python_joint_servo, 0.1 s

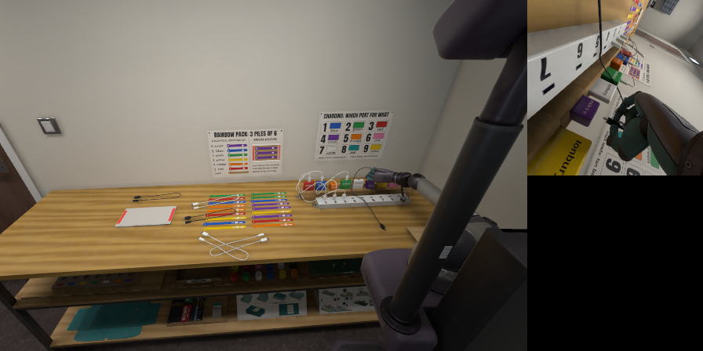R joints 55 110 98 61 -36 40 -162, 777 -96 126, 96 13 -26, -13 99 0, 0, tips 19 36 106, 19 56 108, 6 45 62, -11 44 55, -22 42 51. Torso joints 722. Base. Camera -391 468 823, 85 2 -52, 2 -100 0
arm.servo_j([0.958, 1.926, 1.706, 1.072, -0.631, 0.704, -2.822])
arm.gripper.move(0.000)
arm.move_thumb(0.019, 0.036, 0.106)
arm.move_index(0.019, 0.056, 0.108)
arm.move_middle(0.006, 0.045, 0.062)
arm.move_ring(-0.011, 0.044, 0.055)
arm.move_little(-0.022, 0.042, 0.051)
torso.move(0.722)
base.move(0.000, 0.000, 0.000)

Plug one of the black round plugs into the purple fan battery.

arm.servo_j([0.962, 1.924, 1.704, 1.079, -0.632, 0.701, -2.818])
arm.move_thumb(0.019, 0.044, 0.102)
arm.move_index(0.021, 0.047, 0.103)
arm.move_ring(-0.010, 0.043, 0.056)
